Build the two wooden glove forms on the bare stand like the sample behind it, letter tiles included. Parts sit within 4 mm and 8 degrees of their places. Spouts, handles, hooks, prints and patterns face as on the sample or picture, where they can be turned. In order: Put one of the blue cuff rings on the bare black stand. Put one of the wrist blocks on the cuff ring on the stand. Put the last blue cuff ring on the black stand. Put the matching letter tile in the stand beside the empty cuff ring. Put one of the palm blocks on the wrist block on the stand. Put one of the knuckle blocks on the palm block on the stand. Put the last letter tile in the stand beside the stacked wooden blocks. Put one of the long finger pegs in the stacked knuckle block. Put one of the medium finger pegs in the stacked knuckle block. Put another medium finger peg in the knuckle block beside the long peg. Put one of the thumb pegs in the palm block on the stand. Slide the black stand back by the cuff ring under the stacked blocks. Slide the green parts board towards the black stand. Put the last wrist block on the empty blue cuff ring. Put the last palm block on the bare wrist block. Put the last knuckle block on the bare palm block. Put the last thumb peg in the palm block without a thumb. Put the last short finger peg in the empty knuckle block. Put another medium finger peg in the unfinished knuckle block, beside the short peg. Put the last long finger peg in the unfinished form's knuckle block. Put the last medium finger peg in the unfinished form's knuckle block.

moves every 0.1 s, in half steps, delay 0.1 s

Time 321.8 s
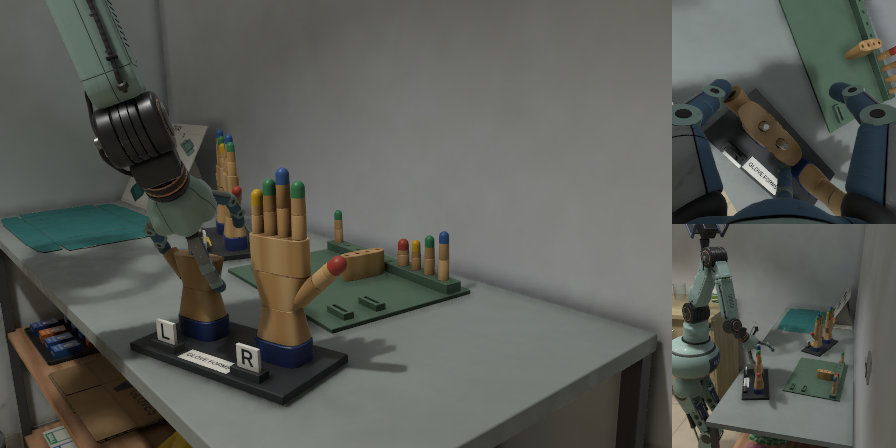C512 R449556468514576564597501477122t500428646i557533647m441535647e404429427

Rt500502500m499500500
hold
Rt500501500
R498492498
R498476492
R498456486
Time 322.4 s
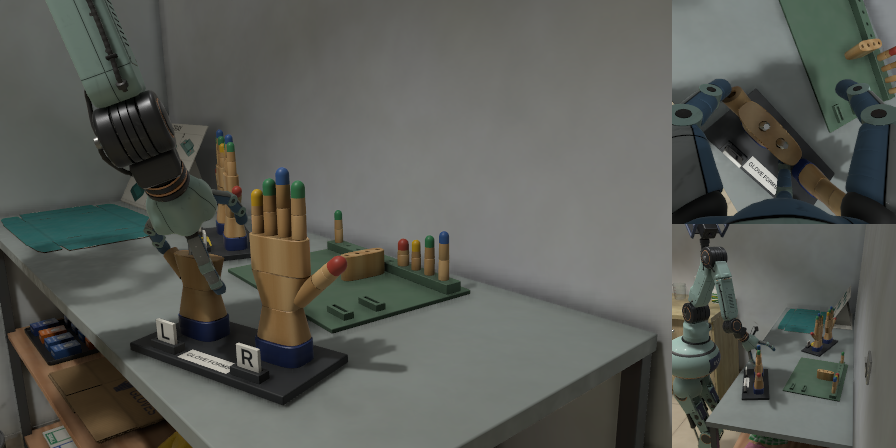C512 R449555468514576564597501477126t500429646i561535647m439536647e403429427

R496440484
R502428496498500500500t500512500i491494499m510493500
R514418516494498498500
R533430541488496498500t500511500i491494499m510494500
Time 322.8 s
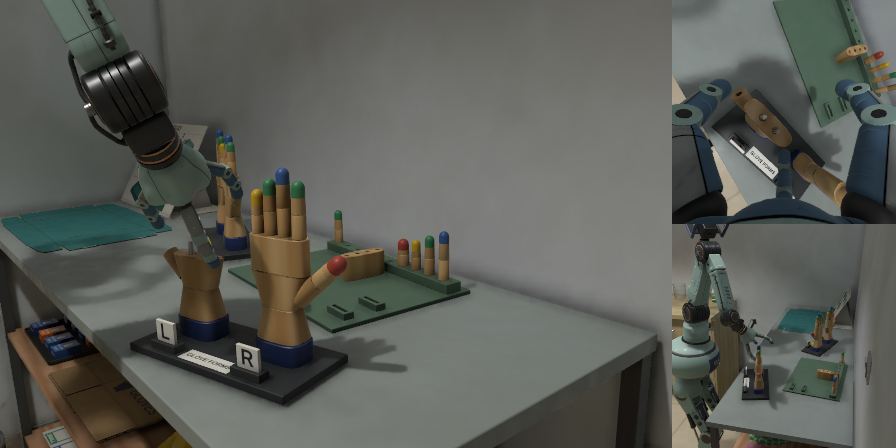C512 R449543465514576563597501477122t500431646i559535647m441535647e391423425

R555464565484496496500t500506500i490494500m510494500
R569498579480496496500i489494500m511494500
R571522583478496496500t500504500i489494500m511494500
R569534583478496494500t500506500i489494500m510494500
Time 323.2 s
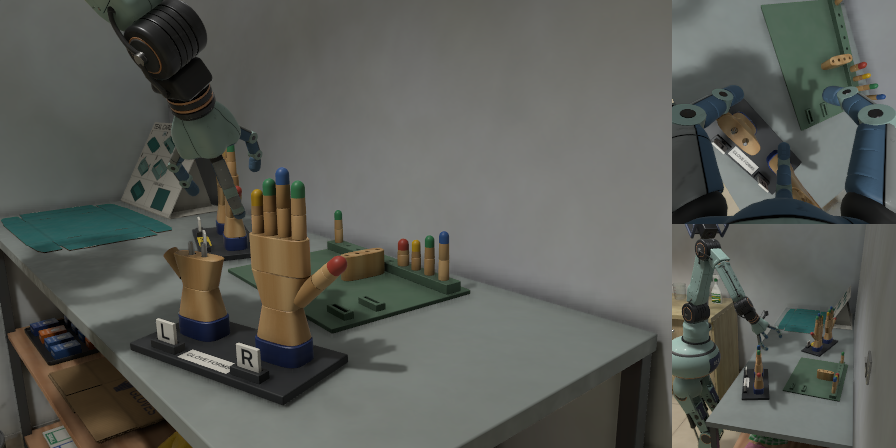C512 R459534477514583554598496480093t500443646i547527646m454526647e389422430

R567538581480494494500t500508500i490494500m510494500
R567538581480494496500t500509500i490494500m510494500
R569540581480496496500t500511500i496498500m504498500
R569540581478496496500t500512500i496498500m504498500
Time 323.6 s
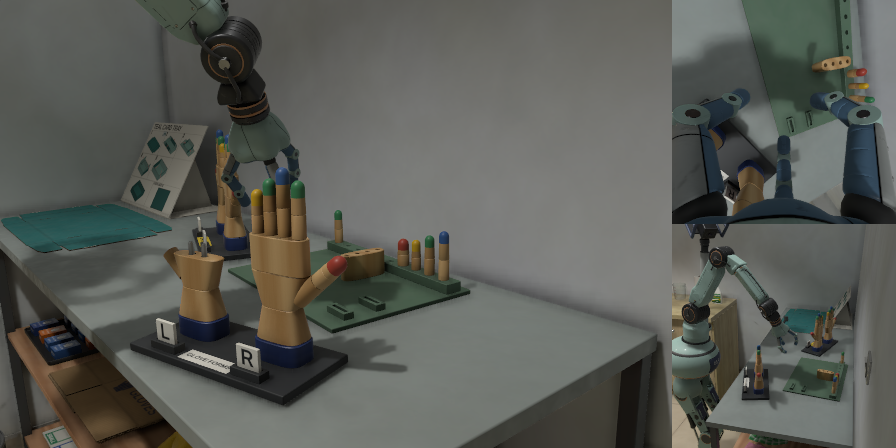C512 R473541493514590542598491485073t500449646i536521646m464521647e403431442

R567540581478494496500t500512500i497498500m503499500
R567542583480494496500t500505499i490494498m511494498
R567542581480494496500t500503500i498499500m502499500
R567546579478494496500t500508498i491495497m509494497
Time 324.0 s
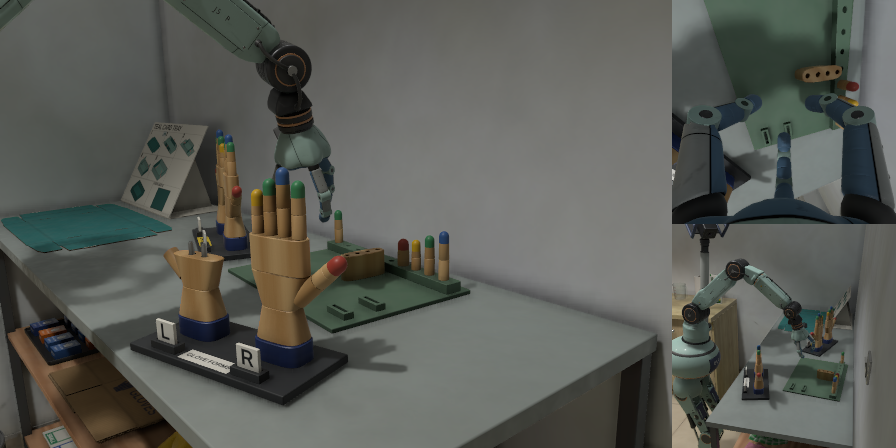C512 R490550512515596525599487492054t500464646i530517646m471517646e416447456

R567550577480494496500t500502501i503502501m496502501
R555556565484496498500
R537558545490496498500t500497501
R522552526494498498500
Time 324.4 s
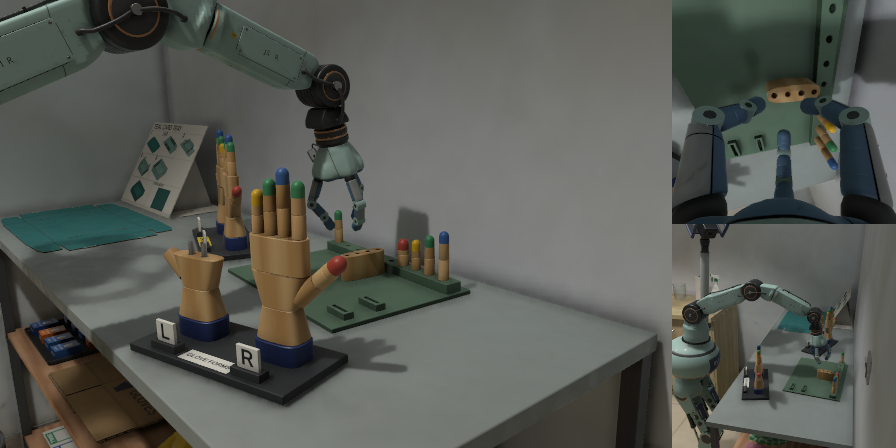C512 R503561528515598511599485498048t500467646i527516646m473516646e427475471

R512534510
R504518504
hold
hold
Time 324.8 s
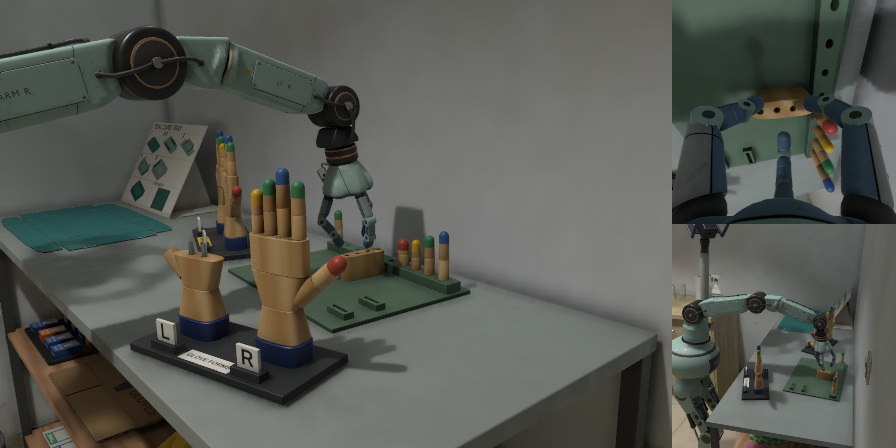C512 R507569532516598508599484500052t500465647i529517646m470517647e429488475

hold
hold
hold
R502514500
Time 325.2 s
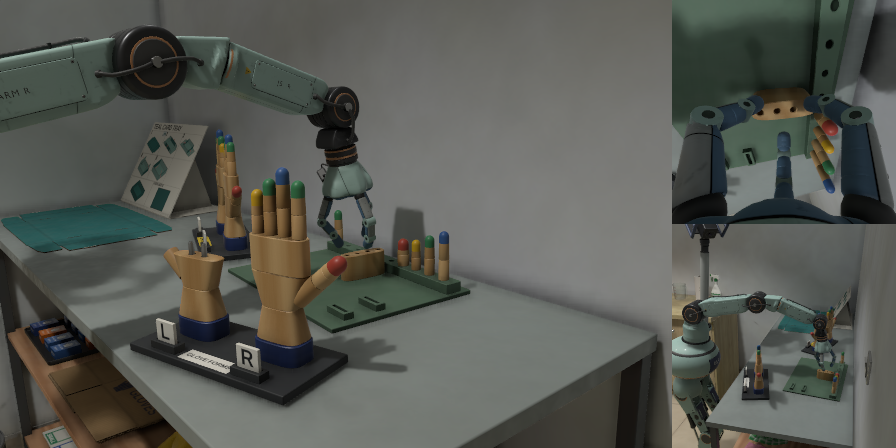C512 R507569532516598509599484500053t500465647i529517646m470517647e429488475

R504528502
R506536504
R508534504
R506530502
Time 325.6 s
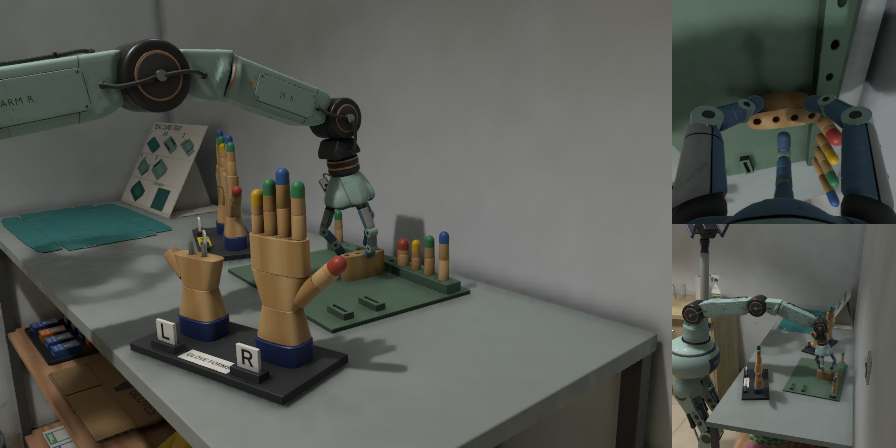C512 R507575532516598509599484500053t500465647i529517646m470517647e430492475

R502518500
R500508500
hold
hold
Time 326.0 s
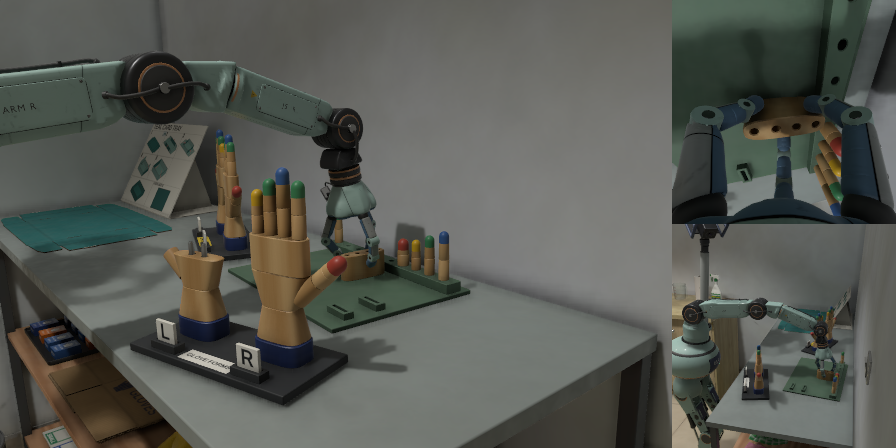C512 R508579532516598509599484500053t500465647i529517646m470517647e431496475

Rt500505500i496498500m505497500
hold
Rt500505500i496498500
Rt500505500i496498500m505497500
Rt500505500i496497500m505497500
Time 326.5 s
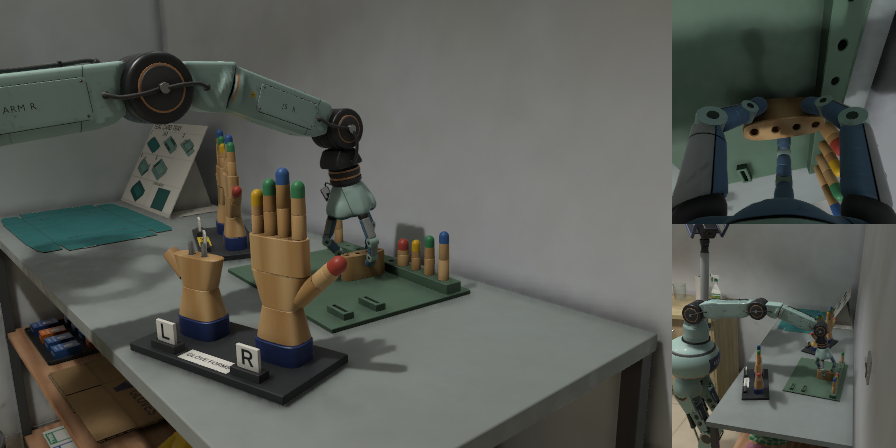C512 R508579532516598509599484500045t500469647i527516646m474515647e431496475

Rt500502500i496497500m501500500
Rt500502499i497498499m504498498
Rt500506498i493497497m508495496
Ri492497497m510494496
Rt500506498
hold
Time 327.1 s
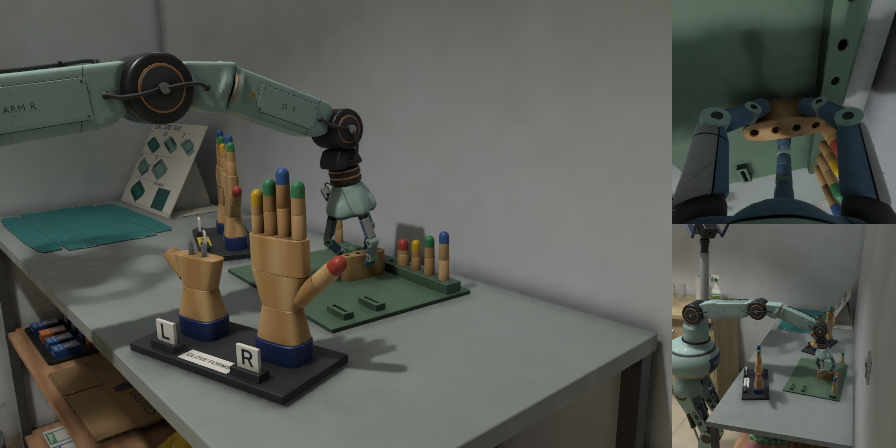C512 R508579532516598509599484500038t500473646i523513646m476514647e431496475

hold
R500484500
R498466498i493498498
R484454482500508502500
R467448463500518502500
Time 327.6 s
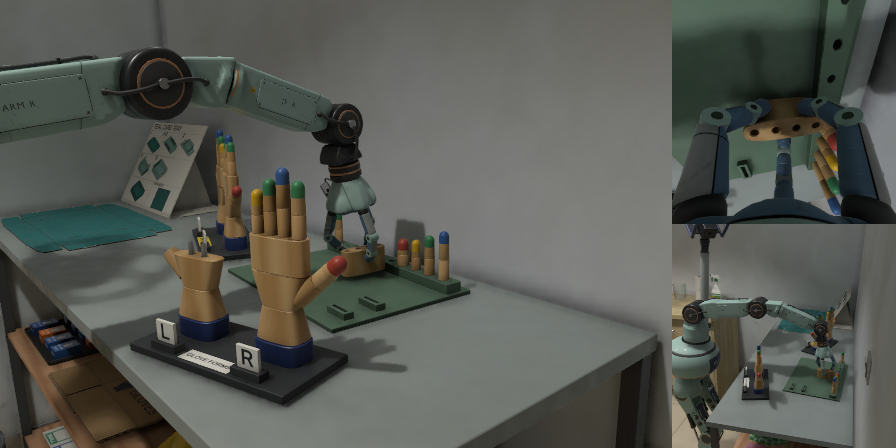C512 R508575532516598509599484500038t500473646i523513646m476514647e431494475

R451446443500528502500
R437452429498534504500
R431458423498536506500
R433462425498536504500i493499498m508494497
